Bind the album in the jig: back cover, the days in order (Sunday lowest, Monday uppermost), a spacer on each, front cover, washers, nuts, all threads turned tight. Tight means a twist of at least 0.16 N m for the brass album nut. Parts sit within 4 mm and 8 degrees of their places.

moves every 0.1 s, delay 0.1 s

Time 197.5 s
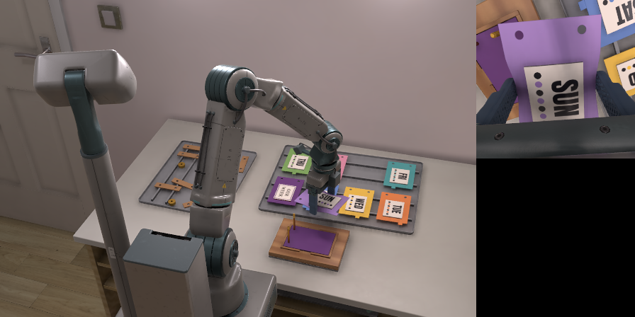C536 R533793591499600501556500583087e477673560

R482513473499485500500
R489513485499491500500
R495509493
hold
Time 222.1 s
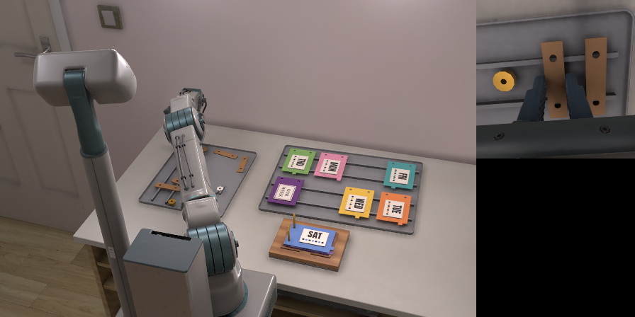C536 R430816693487599505535500594022e441729606

R506469489500504500500
R512468479499509500500
R521469464500515500500
R528473451500520500500
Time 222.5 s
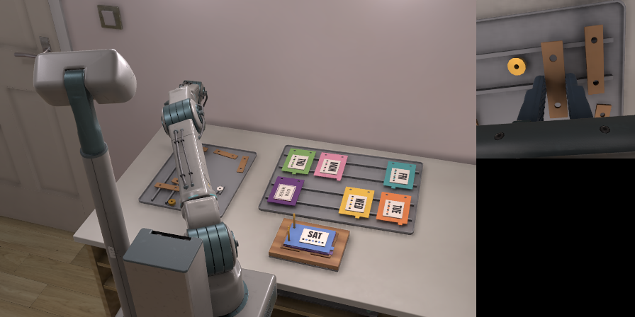C536 R433805689487599506540500592022e441718602

R532475443500522500500
R532477443499523500500
R533480443499524500500
R534483441499524500500
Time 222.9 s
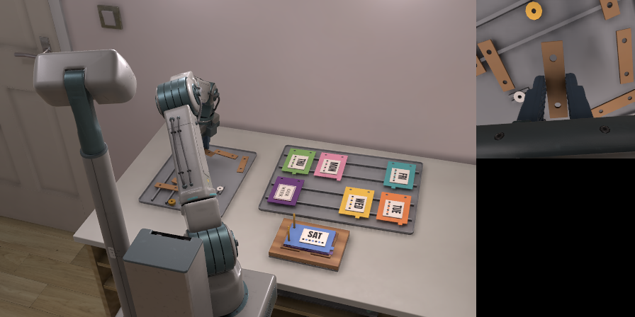C536 R446795669489599510565499576022e442694587

R535489440499525500500
R535493440499525500500
R535498440499525500500
R535500440499525500500
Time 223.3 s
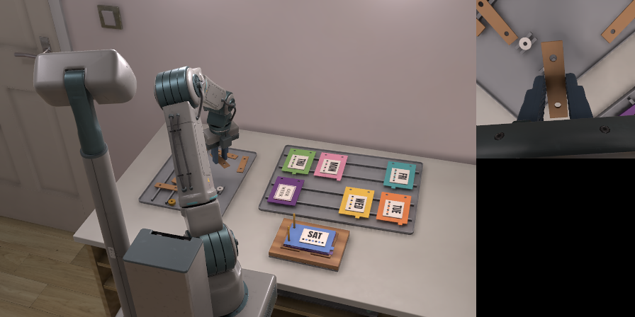C536 R461790647493599513587500550022e446679571

R535502440499525499500
R535502440499525499500
R535502439499525500500
R535502440500524500500
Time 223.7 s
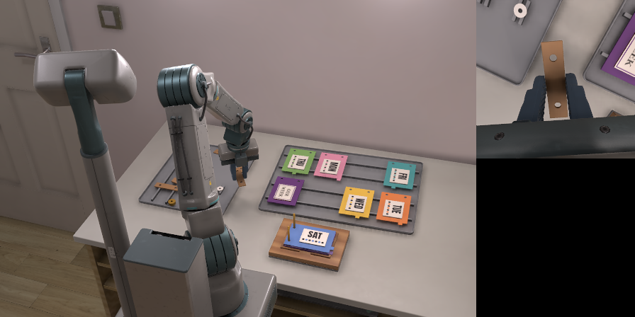C536 R477790623498599514598500517022e450671557

R534503441500524500500
R533503443499523499500
R529504451499520499500
R523506461499517500500
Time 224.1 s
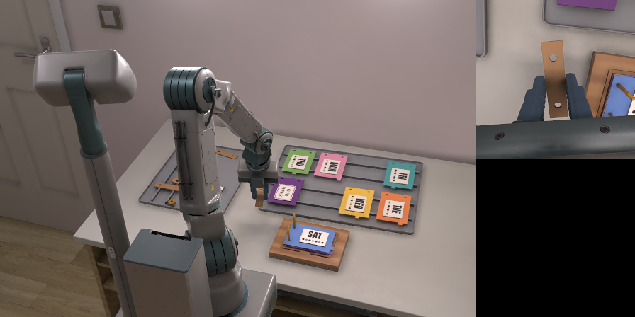C536 R492791600502599515599500484022e457666546

R517506473499512500500
R512505482499507500500
R506502491500503499500
R502501497
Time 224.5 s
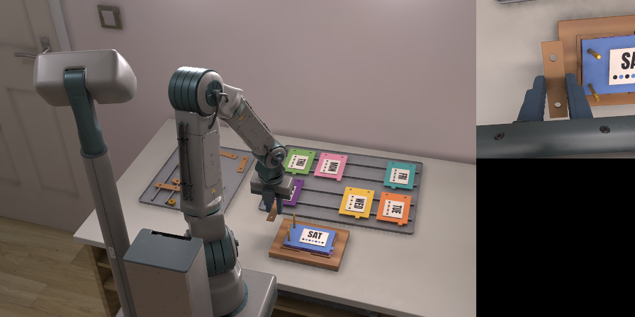C536 R501793588505599513594500466022e460665543

hold
R500500501499500500500
R500500500
hold
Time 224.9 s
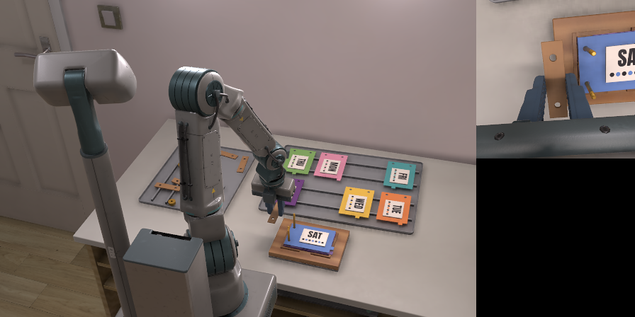C536 R501793588506599513594499465022e460665543

R503501498
R510501495501500501500
R517502492
R522502490501500501500
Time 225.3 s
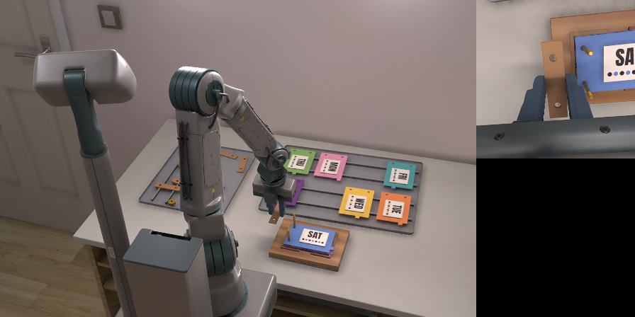C536 R503793587505599513594500465022e460665543

R520502491
R517502493501500500500
R510503495501500500500
R505504497
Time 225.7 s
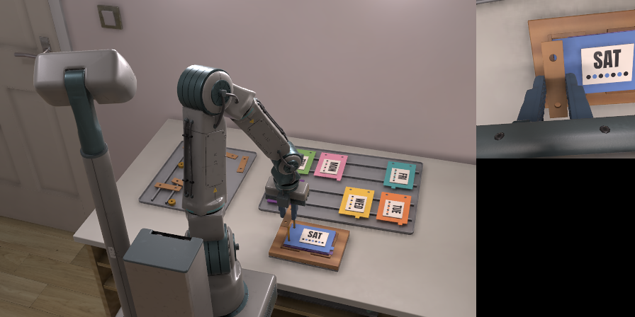C536 R511794584504599514594501465022e465666545

R501505499
R500506500
R500509501
R500515500
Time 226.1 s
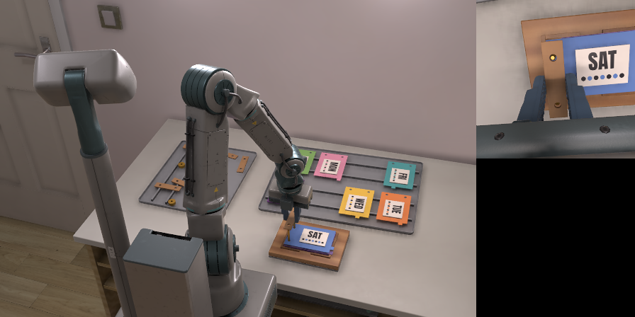C536 R512796583504599514594501465022e466666547

R500520500
R500525501
R500523501
R500518500
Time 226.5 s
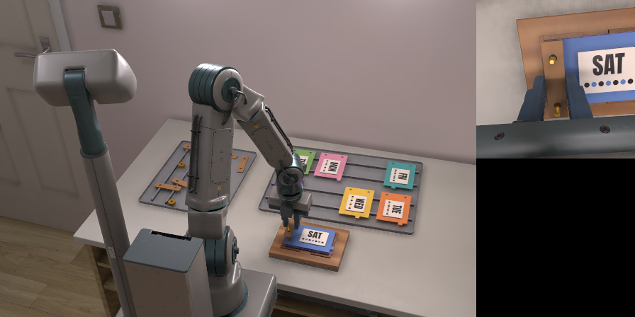C536 R512804583504599514594501465022e470669554

R501510500
hold
hold
R500500501
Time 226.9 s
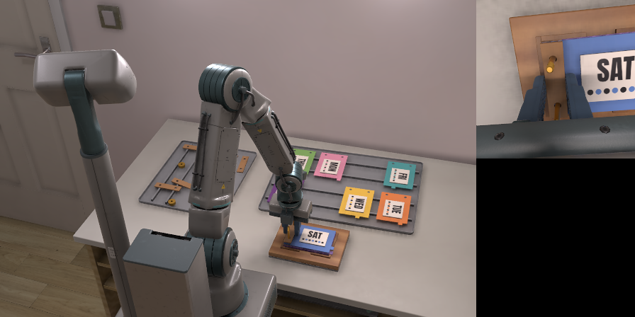C536 R512809583504599514594501465022e474672558

hold
R500500501500500500507
hold
hold
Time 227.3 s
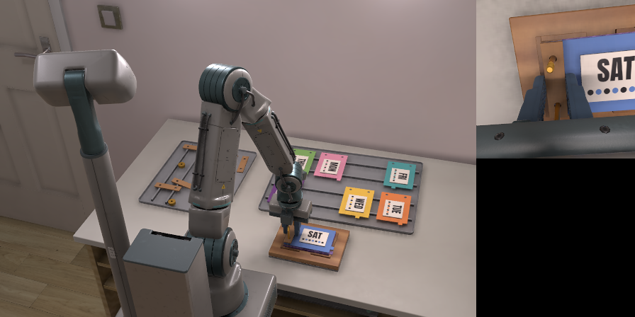C536 R512809583504599514594501465024e474672558

hold
R500498500
R500488500
R501475500
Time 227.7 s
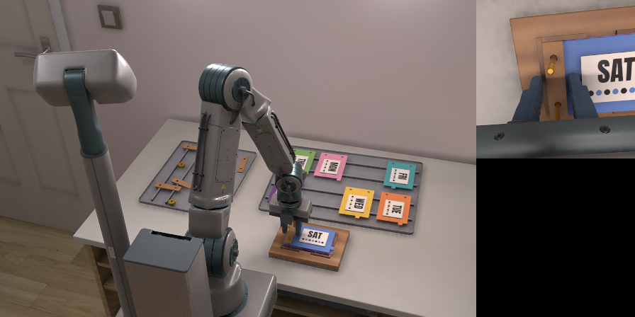C536 R512809583504599514594501465029e474672558

R502461501
R507455504
R525464516501500499500
R545480529502500499500
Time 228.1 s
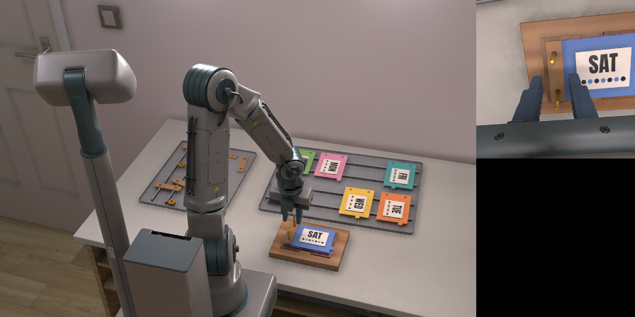C536 R513795584504599515594501466029e466666548

R559494538503499499500
R562500541504499498540
R562504540504499498540
R562508541504499498540
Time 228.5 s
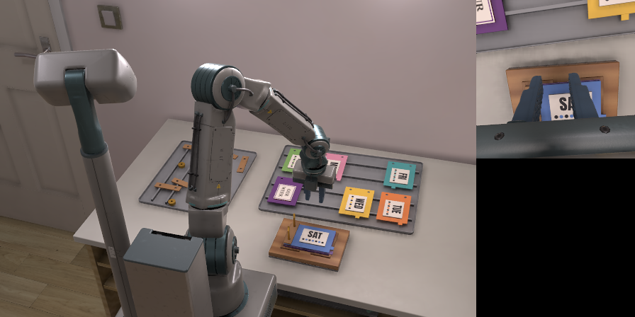C536 R533790599505598518594501466029e472672559

R562513541504499498537
R562516540504500498500
R561517540504499498500
R561518540504499497500
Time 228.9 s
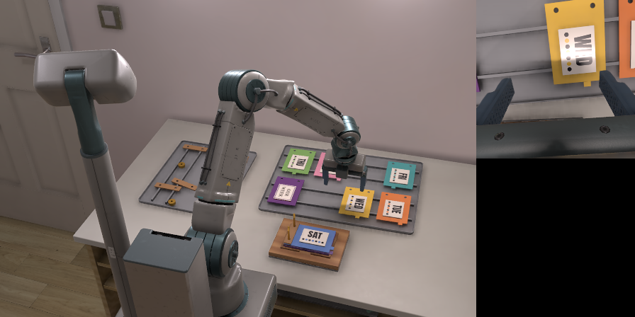C536 R556794616507597523594501467096e486686575

R561517540504499497500
R561517540504500498500
R561518540504500498500
R560519538504500498500
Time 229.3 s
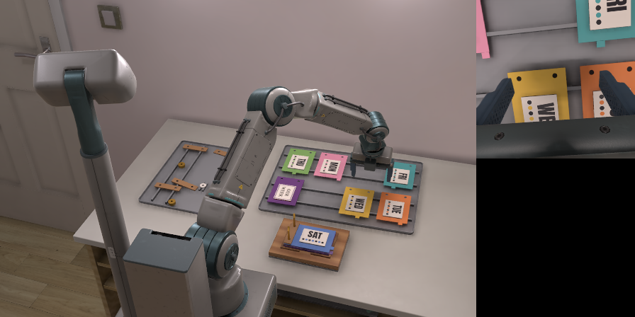C536 R579801634508596527595501469096e502705585

R552519533504499498500
R542519527504499498500
R529515519
R518511513
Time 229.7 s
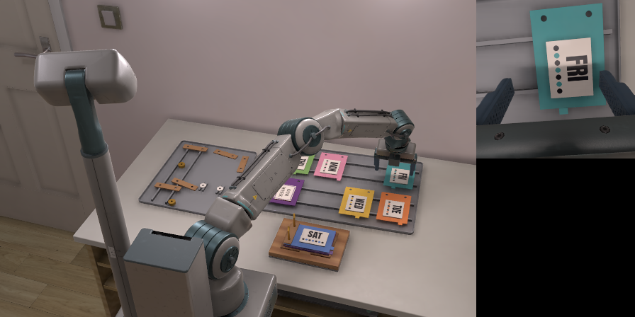C536 R599809648509595531595500470096e520731586

R509505507
hold
R501500500
hold
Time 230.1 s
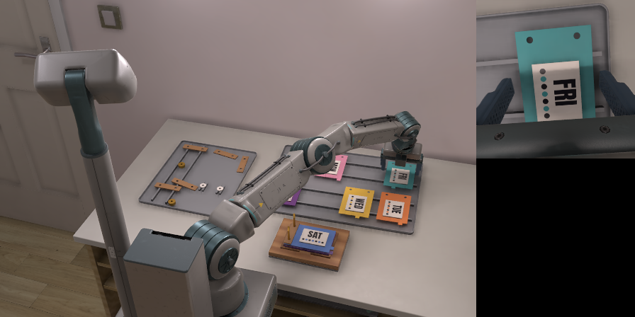C536 R603812652510594532595500470096e525742584

hold
R500505500
R500509500
R500512499
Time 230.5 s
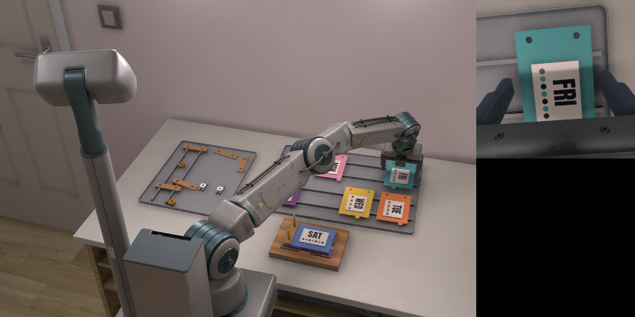C536 R603812652510594532595500470096e525742584

R500509500
R500505500
R500502500
hold
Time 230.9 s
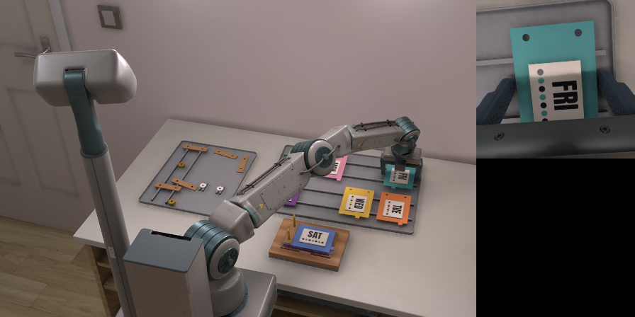C536 R603816652510594532595500470096e526744584

R500500500500500500497
R500500500500500500496
hold
R500500500500500500497
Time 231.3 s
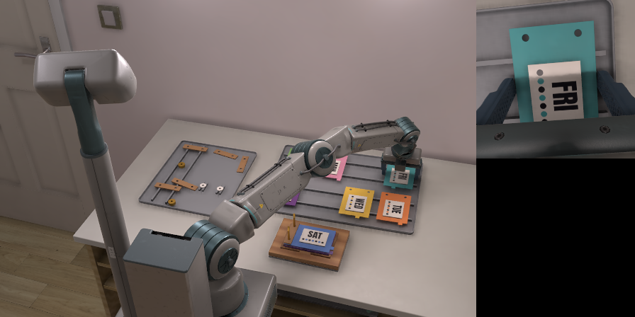C536 R603816652510594532595500470092e526744584

hold
R500500500500500500497
hold
hold
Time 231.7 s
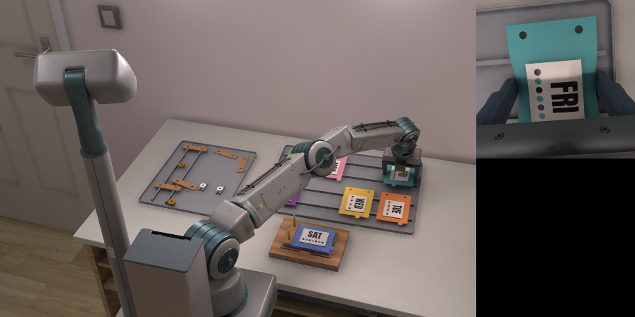C536 R603816652510594532595500470086e526745584

hold
R499489500
R497477498500499500500
R488466491500494500503
R477465482500488500500
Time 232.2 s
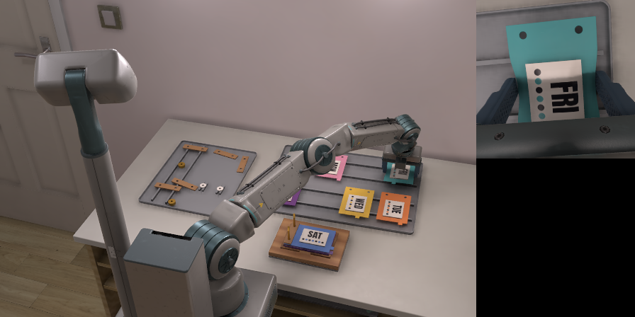C536 R603812651510594532595500470086e525741584

R462466471499481501500
R450469463498475501500e469431493
R444473458498471502500
R442477456498470502497
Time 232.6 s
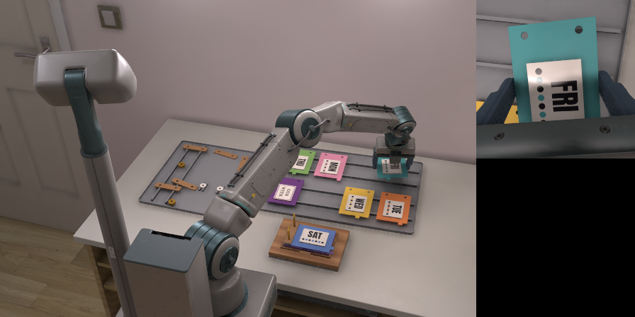C536 R590799640502594533600500493090e515715582

R442483454498470502500
R441488452497469501500
R440495452497468501500
R440499452497468500500
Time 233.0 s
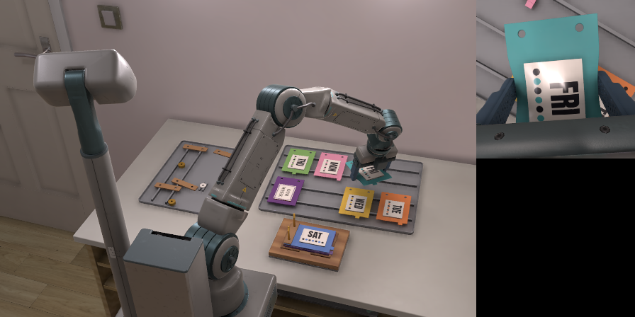C536 R569792621488595528594502534087e504694572

R441502451497469500500
R442502451497469500500
R443502451497469500500
R445503453497470500500
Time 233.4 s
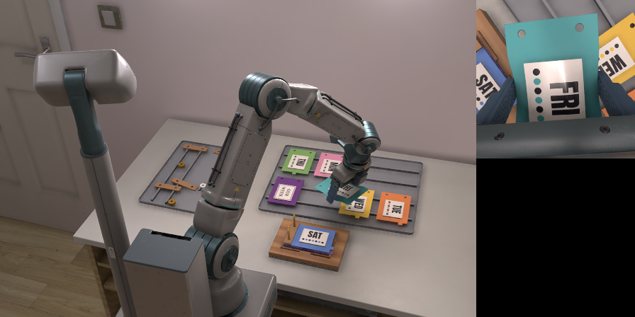C536 R546792600479596518571503570087e495680561

R452506459497474500500
R462510467498479500500
R476513478498486500500
R487513487499492500500
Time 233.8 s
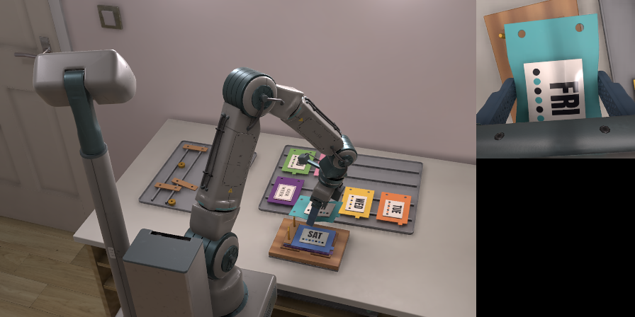C536 R528794582476597506542505591087e488673552

R495509495
hold
hold
hold
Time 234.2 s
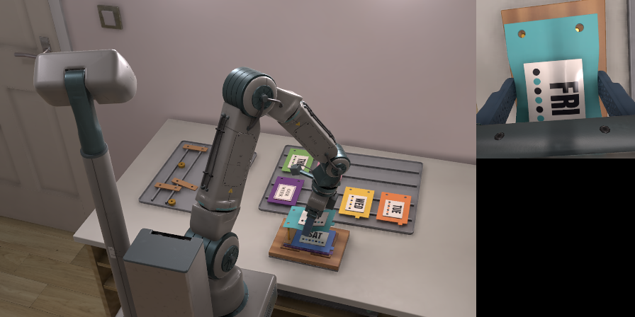C536 R524798579475597504535505593087e488673552

hold
R500504499500500502500
R500509498500500504500
R501510499
R500509500499500501500
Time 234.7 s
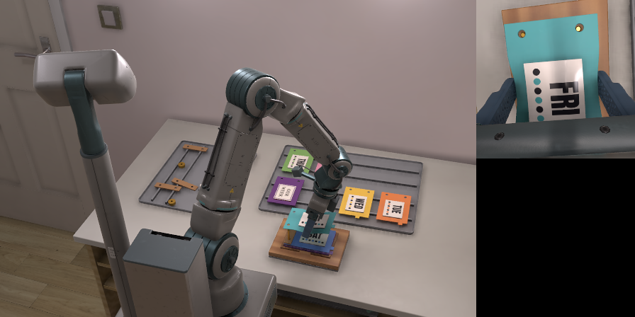C536 R525800578472596503535507593087e490674553

R500513500498500496500
R500519499496500492500
R501519499496500492500
R500515500497500494500
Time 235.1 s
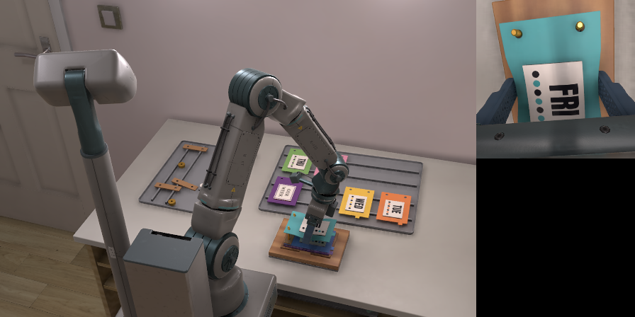C536 R525806578478598500535508593087e491676557

R500509499499500496500
R500503500
hold
hold
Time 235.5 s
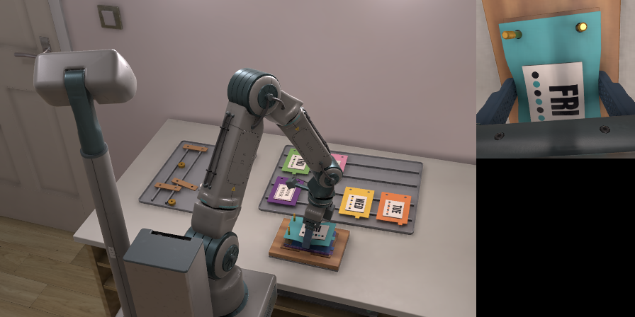C536 R525809578483599499536507593087e490677559

hold
R500500500500500500510
hold
hold
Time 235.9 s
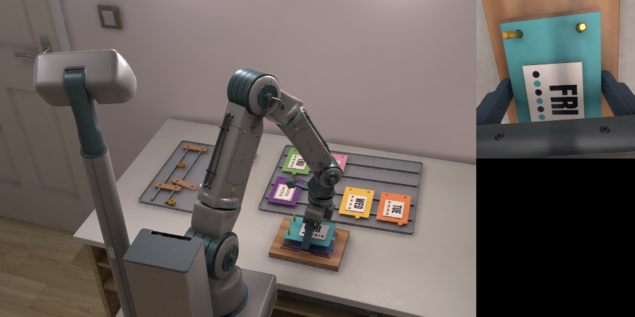C536 R525809578483599499536507593097e490677559

hold
R500494500
R500484500
R499471501
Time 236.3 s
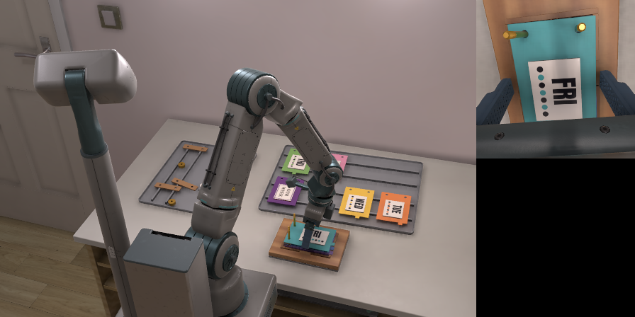C536 R525807578483599499536507593097e490677559

R499459502
R493460514
R485472534500501500500
R476487551500502500500
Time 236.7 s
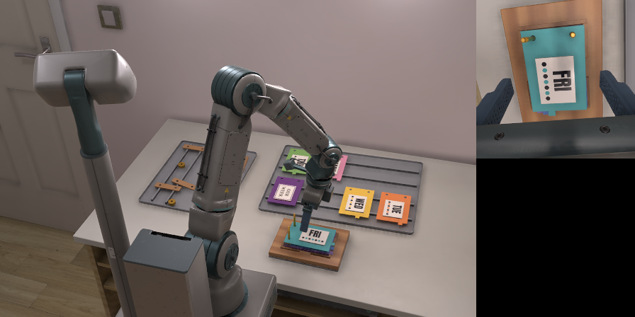C536 R523793581483599500536506593097e482670551

R473495560500503500500
R471499562501503500500
R471502563501503499500
R471505563501502499460
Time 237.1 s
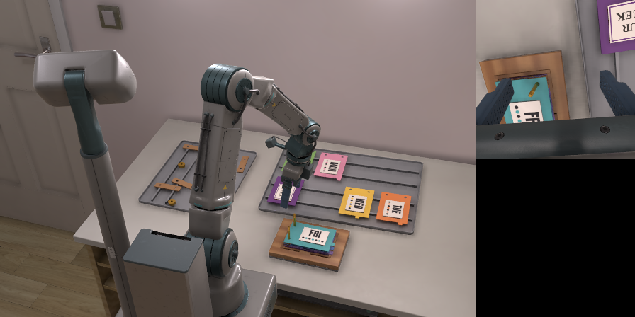C536 R510791605484599501539506592097e475672557

R471508562501502499460
R472510562501503500460
R472512562501503500471
R472513561502502499500
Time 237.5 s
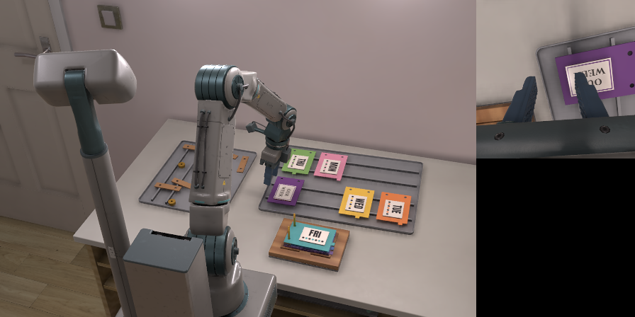C536 R497794629485599502543505590029e470678569

R472514561502502499500
R472514561502503499500
R473514562501503499500
R473514562501502499500
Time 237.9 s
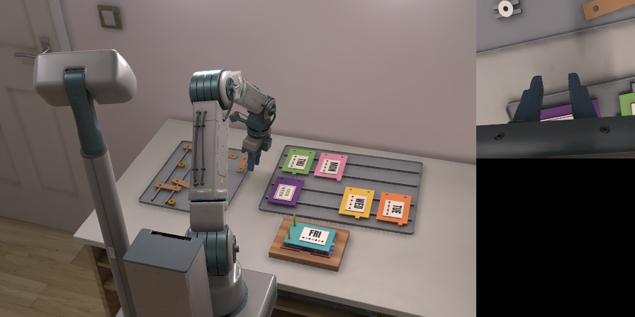C536 R484799653486599504546503589028e464688583

R473514562501502499500
R473514561502503499500
R473514560
R476515554501502499500
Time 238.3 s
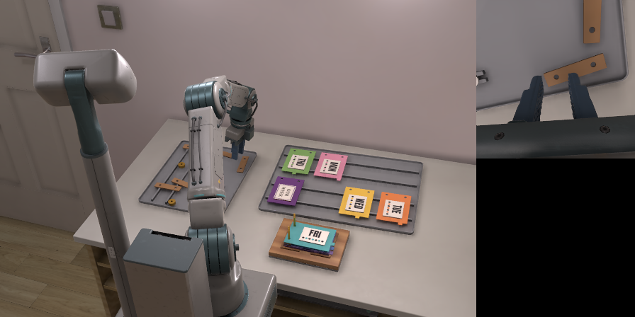C536 R471805676487599505549502587028e458704596

R481517545501502499500
R487515533
R492511521
R497507512
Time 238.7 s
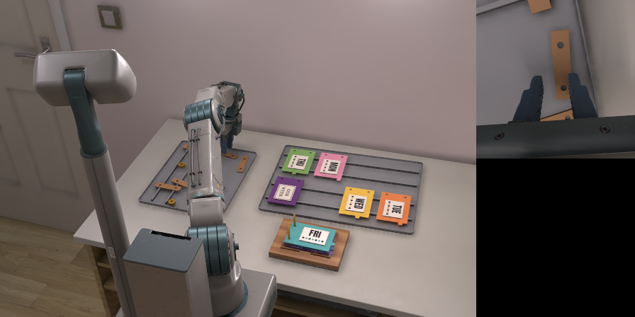C536 R462811692488599506551501586028e455723606

hold
hold
hold
R500500500
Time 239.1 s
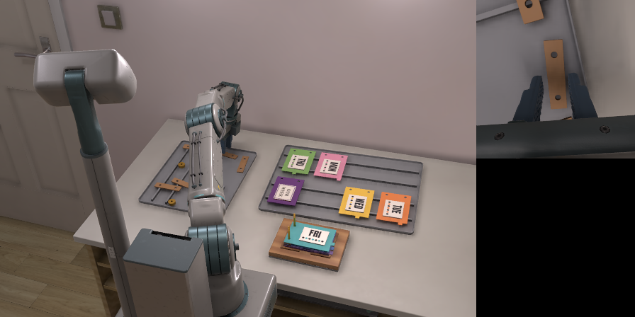C536 R461813694488599507551500586028e455728607

R500501500
R500506500
R500511499
R500513499
R500510500
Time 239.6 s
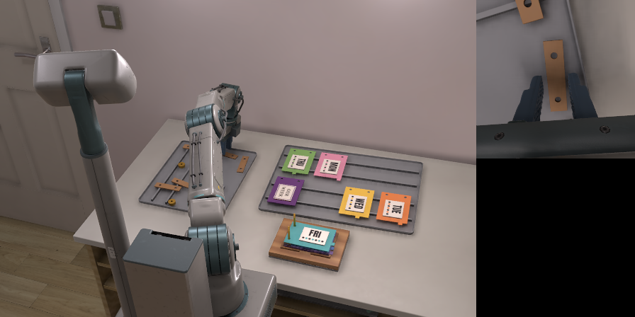C536 R461815694488599507551500586028e455729607

R500506500
R501503500
hold
hold
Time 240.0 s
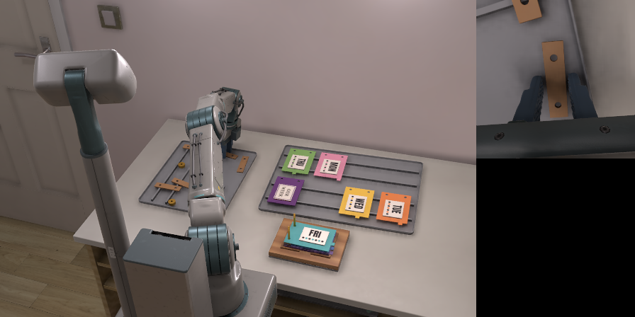C536 R461818694488599507551500586028e455730608

R500501500500501500491
hold
R500501500500500500500
hold
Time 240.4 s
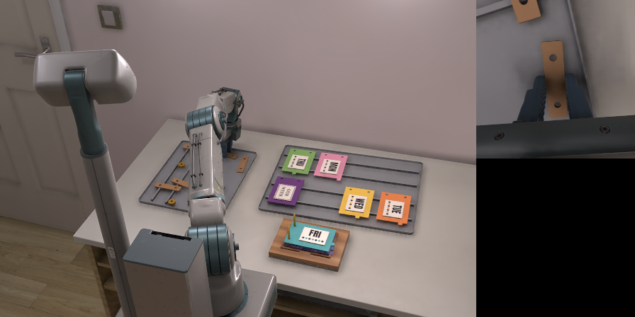C536 R461818694488599507551500586022e455730608

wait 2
R500490499
R501479497500501500500
R503467488500504500500
R507465476500509500500
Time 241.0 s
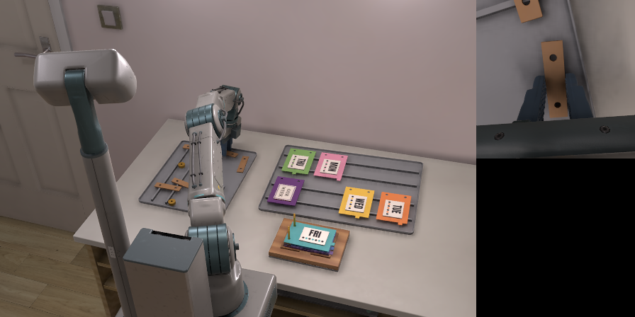C536 R461814694488599507551500586022e455727607

R511466460500515500500
R515469447499519500500
R517471439499521500500e487440461
R519472437499523500500
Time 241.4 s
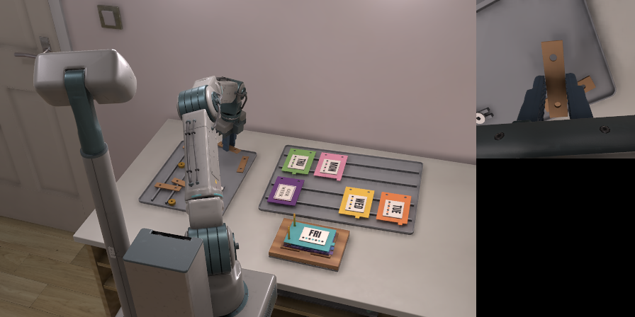C536 R466801680489599510566500575022e453705597

R519477436499524500500
R519482434499524500500
R520489433499524500500
R520495432499524500500
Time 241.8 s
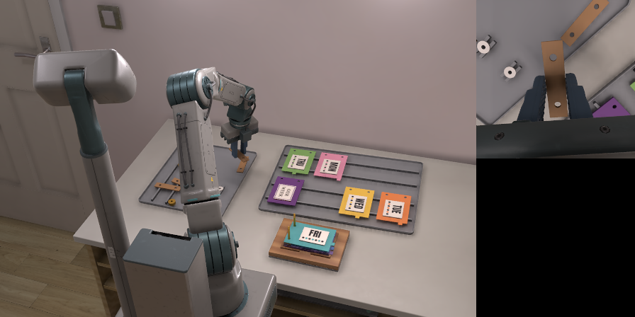C536 R476791655493599513587500550022e451685579

R520500432499525500500
R520502432499525500500
R520502432499525499500
R521502432499525499500
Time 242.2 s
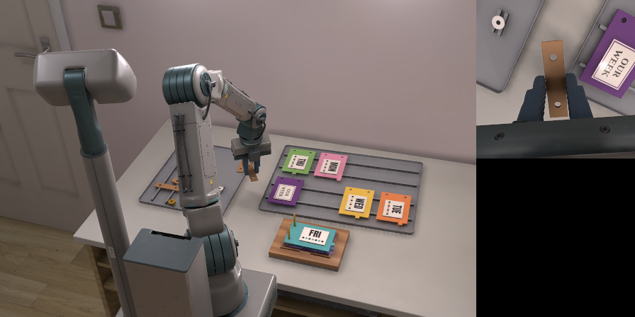C536 R485790629497599514598500518022e452674563

R521502433499524500500
R520503435499523500500
R517505443499521500500
R513506454499517500500
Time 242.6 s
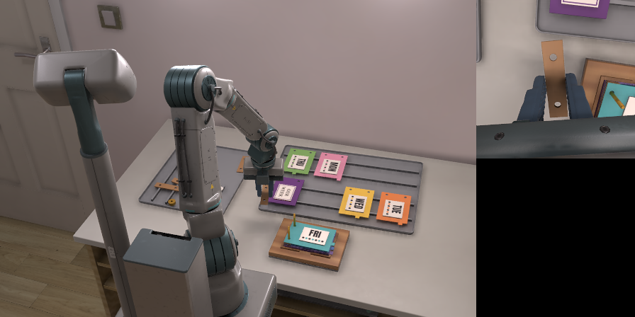C536 R495791602502599514599500485022e456667549

R510506468499512500500
R507505480499508499500
R504503490
R502501497500501500500
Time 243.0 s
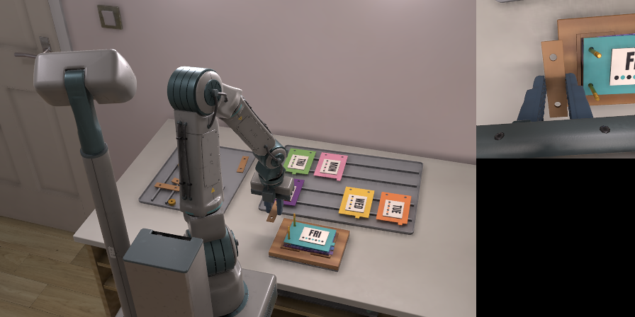C536 R501793588505599513594500466022e459665543

hold
hold
hold
R507500497
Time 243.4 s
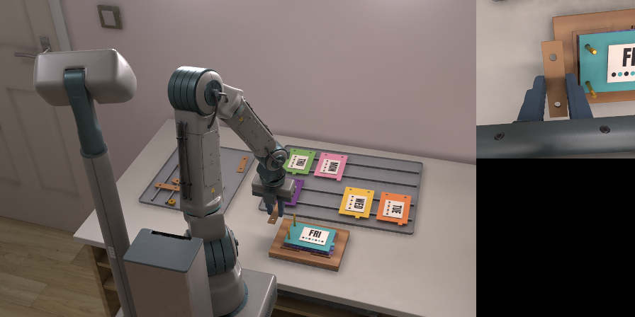C536 R501793587505599513594500465022e459665543

R514501494
R521502491501500500500
R522502491
R519502492501500500500
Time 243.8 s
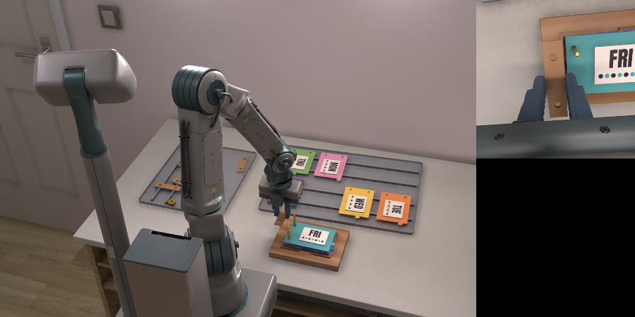C536 R507794585504599514594500466022e461665545

R514502494
R507503497
R503504499
R500506500
